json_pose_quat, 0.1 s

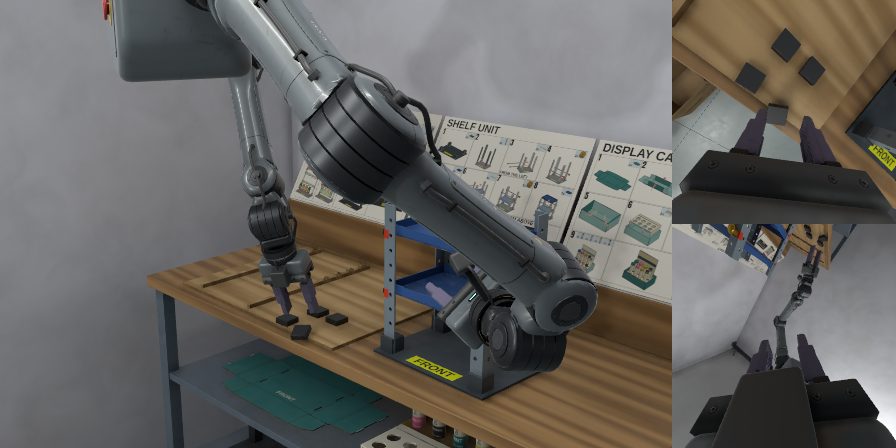R 312 -283 340, -2 100 0, -74 -2 -68, 38. L 258 340 74, 31 15 -94, 80 -57 17, 48. Base. Camera -150 -1321 754, 27 92 -28, 96 -28 -1
{"right": {"position": [0.312, -0.283, 0.340], "rotation": [0.644, -0.651, 0.278, 0.290], "gripper": 0.038}, "left": {"position": [0.258, 0.340, 0.074], "rotation": [0.008, 0.870, 0.462, 0.172], "gripper": 0.048}, "base": [0.000, 0.000, 0.000]}

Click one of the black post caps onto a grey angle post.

{"left": {"position": [0.259, 0.339, 0.058], "rotation": [0.010, 0.868, 0.466, 0.172]}}
